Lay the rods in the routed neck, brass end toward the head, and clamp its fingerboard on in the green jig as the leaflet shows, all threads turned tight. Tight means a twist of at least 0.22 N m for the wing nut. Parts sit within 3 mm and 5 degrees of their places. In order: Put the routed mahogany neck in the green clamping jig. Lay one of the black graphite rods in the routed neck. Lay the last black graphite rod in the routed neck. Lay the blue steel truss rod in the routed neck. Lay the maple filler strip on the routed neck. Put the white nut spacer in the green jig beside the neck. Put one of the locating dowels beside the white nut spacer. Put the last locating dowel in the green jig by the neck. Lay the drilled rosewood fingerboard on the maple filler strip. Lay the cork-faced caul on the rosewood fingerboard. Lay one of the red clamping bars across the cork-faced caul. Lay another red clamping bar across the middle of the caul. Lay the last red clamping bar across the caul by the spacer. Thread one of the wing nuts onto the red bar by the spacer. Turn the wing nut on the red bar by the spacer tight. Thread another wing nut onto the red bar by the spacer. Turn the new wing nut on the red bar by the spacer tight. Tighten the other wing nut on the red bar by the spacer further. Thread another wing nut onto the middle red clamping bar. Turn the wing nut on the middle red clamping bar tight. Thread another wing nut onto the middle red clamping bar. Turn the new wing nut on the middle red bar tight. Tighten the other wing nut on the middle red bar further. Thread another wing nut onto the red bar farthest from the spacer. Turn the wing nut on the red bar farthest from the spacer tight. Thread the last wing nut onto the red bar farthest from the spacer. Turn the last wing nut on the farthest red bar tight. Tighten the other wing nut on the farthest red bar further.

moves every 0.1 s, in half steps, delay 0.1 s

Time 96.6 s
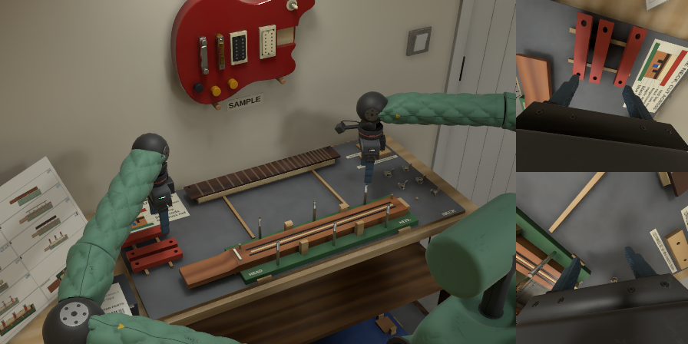C535 R575770633501600499495501600080e695709595 L437764571501600499457501590080e417724447

R434498612501460502500e391520535 L545512616
R435496607503462500500e390524530 L546510618
R441496597503464500500e394524525 L546512618
R453498581503470500500e404522519 L543512610
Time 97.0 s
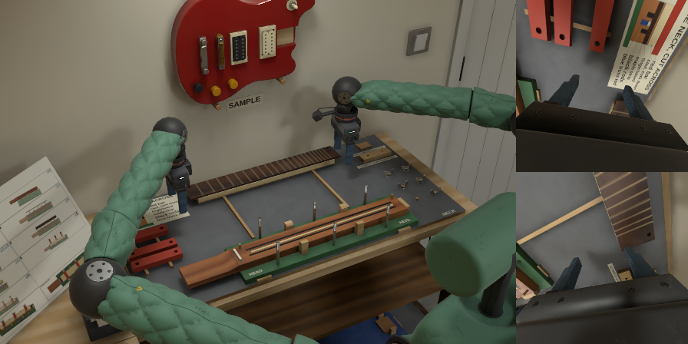C535 R561771655501600499469501595080e676712600 L446768596501600499457501590080e425723471

R464496562501478502500e422520513 L539508601
R478494537501486502500 L531506582
R489494518503492500500 L525502564
R498494507503496500500 L517500540
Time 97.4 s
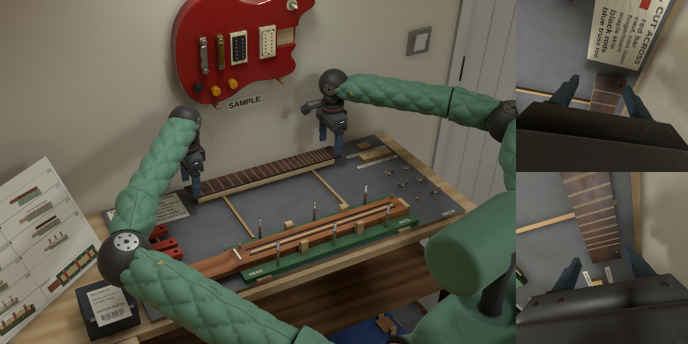C535 R555771665500600499458501591080e666714602 L452770614501600499457501590080e433723488

R498496501 L511498524
hold
hold
hold
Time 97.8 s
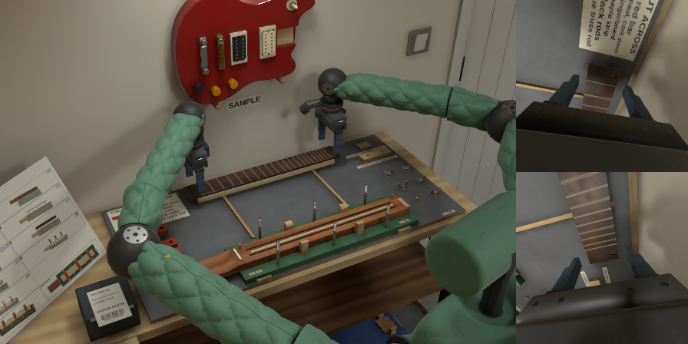C535 R555770665500600500457500590080e666714602 L453770617500600500457500590080e435723491

hold
hold
hold
hold
R500498497
L500496497
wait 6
R502506499 L502506499
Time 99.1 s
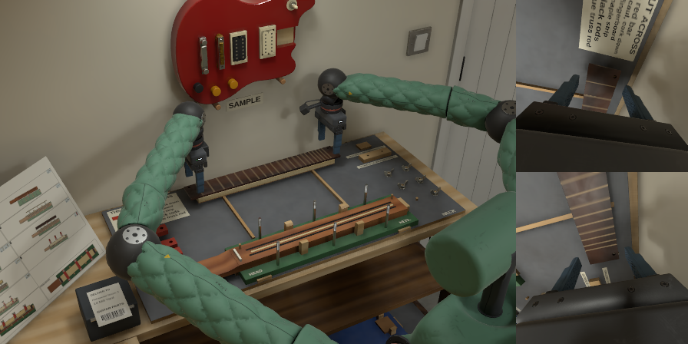C535 R555771665500600500457500590080e666714602 L453770617500600500457500590080e435723491

R502514499 L502516499
R503520498 L502524499
R503520498 L502522499
R503520498 L502520499
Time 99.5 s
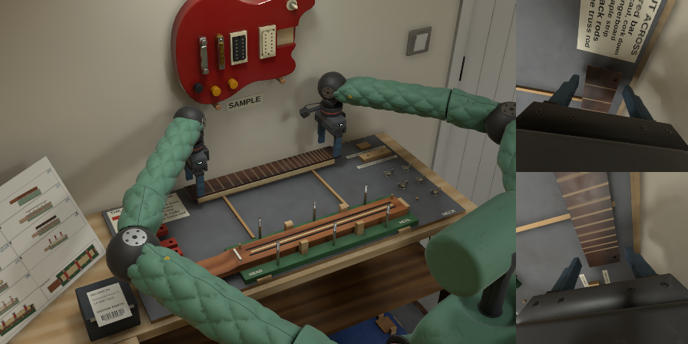C535 R555775665500600500457500590080e666716602 L453775617500600500457500590080e435726491

R500518497 L502518499e509510516
R500508497 L502510499e510508517
R502500499500500500460 L502500499501500502460
R502496499500500500460 L500496497501500502460
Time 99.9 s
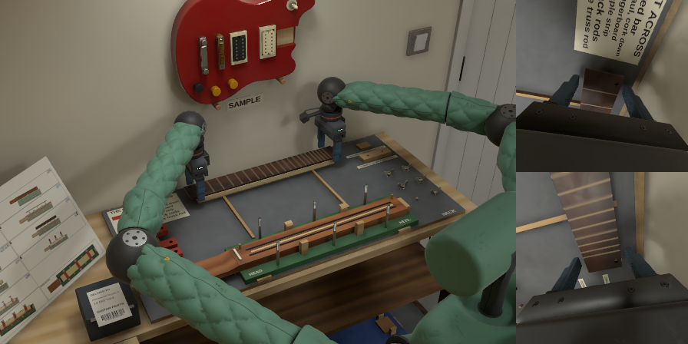C535 R555778665500600500457500590076e666717602 L453778617500600500457500590080e435726491

R502496499501500502460 L500496497500500500460
R500498497501500502490 L500498497500500500460
R502498499500500500490 L502498499500500500490
R500498497500500500490 L502498499500500500490
R502496499 L502496499500500500490
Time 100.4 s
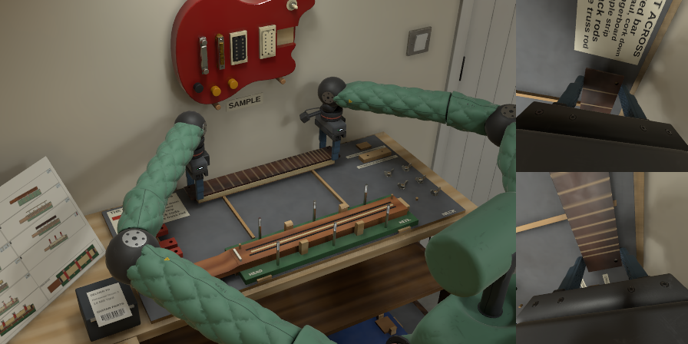C535 R555777665500600500457500590064e666717602 L453778617500600500457500590064e435726491

R502492499 L502492499
R502488499 L502488499
R500484497 L502484496
R502484496 L504484495
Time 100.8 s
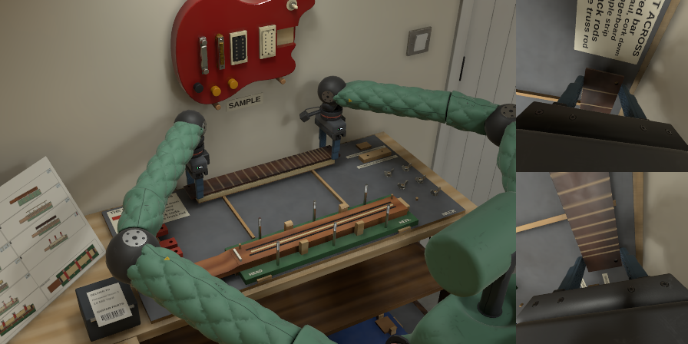C535 R555776665500600500457500590064e667717602 L453776617500600500457500590064e435725491

R506488488 L507488490
R512492479 L513494480
R521496462 L521496462
R531494444e532498496 L531494444
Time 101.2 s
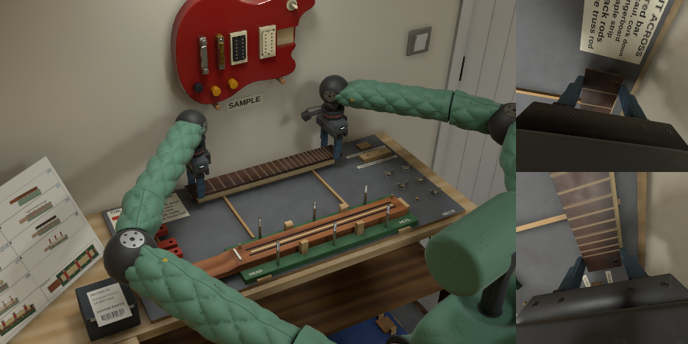C535 R557775661500600500457500590064e671716602 L455775613500600500457500590064e433725487

R541486424e548492491 L542486426
R550474410e560490487 L550474410e475494454
R557452397e570486483 L557450397e475484444
R560432390e570480477 L561430389e478476441
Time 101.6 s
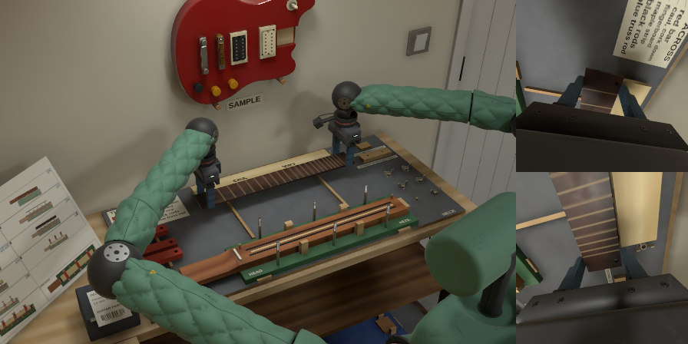C535 R567771644500600501458499591064e686711598 L465771596499600501457499590064e426722474

R563428387e571478474 L565428386e481480442
R563440385e568484474 L563440385e482484443
R561462389e566494475 L561462389e482492446
R560482390e562502476 L560482390e481500449
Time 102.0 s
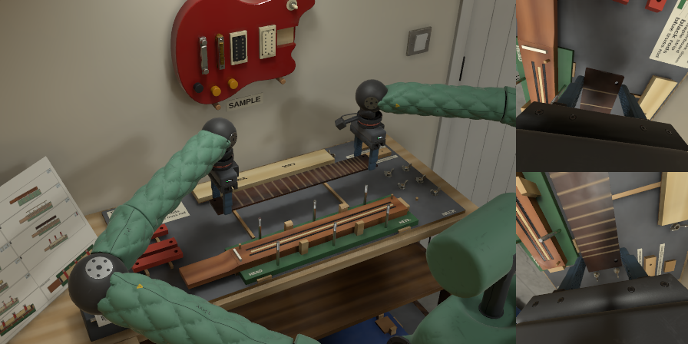C535 R579759621500600501458499591064e703707591 L478759573499600501457499590064e422718460

R557494397e559506478 L557492397e484506452
R554498402e553508477 L554496402e486506458
R544496419e540508483 L544496419e490504467
R536498435e530508487 L536498435
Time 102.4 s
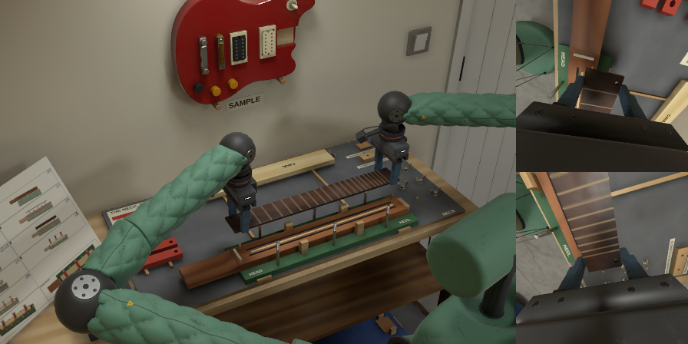C535 R590759602500600501458499591064e716707586 L489759554499600501457499590064e419718449

R523502458 L523502458
R514510475 L514510475
R506528488 L506528488
R504542495 L502542496
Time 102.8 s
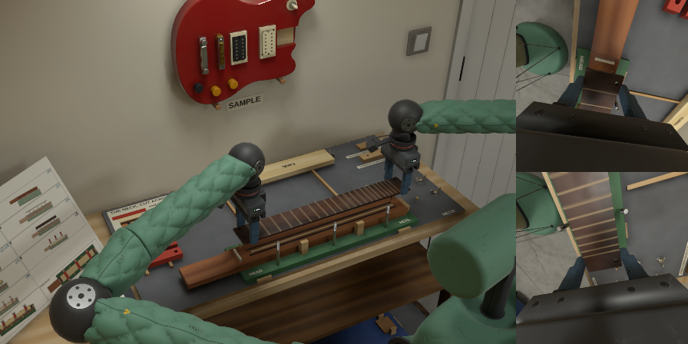C535 R594762596500600500458500591064e719709584 L492762548500600500457500590064e418719446

R500544497 L500544497
R500532497 L500532497
R500516497 L500516497
hold
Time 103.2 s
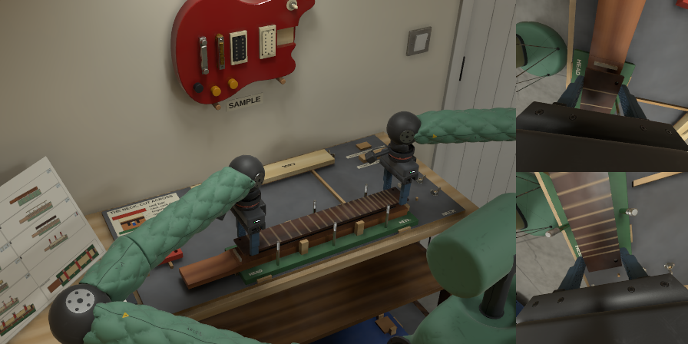C535 R594769596500600500458500591064e719712585 L492769548500600500457500590064e417723446

R502498499
hold
R502498499
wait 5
R500502497 L500502497
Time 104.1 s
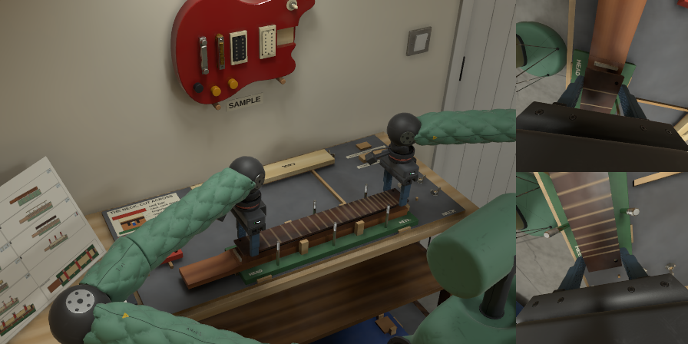C535 R594769596500600500458500591064e720712585 L492769548500600500457500590064e417723446

R500508497 L500508497
R500512497e492502506 L500514497
R502514499500498500500 L502514499
R500514497 L502516499
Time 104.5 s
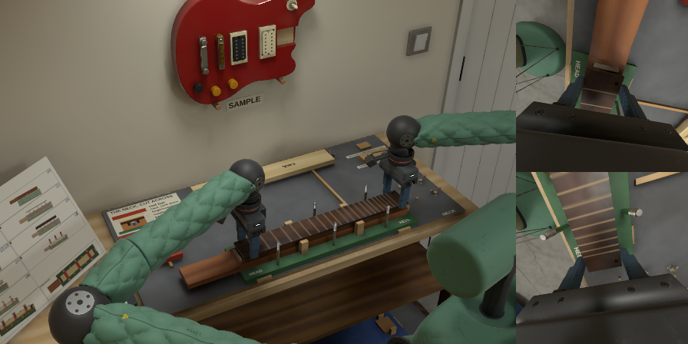C535 R594772596500600500458500591064e719713586 L492772548500600500457500590064e417724446

R500516497 L500516497
R500510497 L500510497
hold
hold
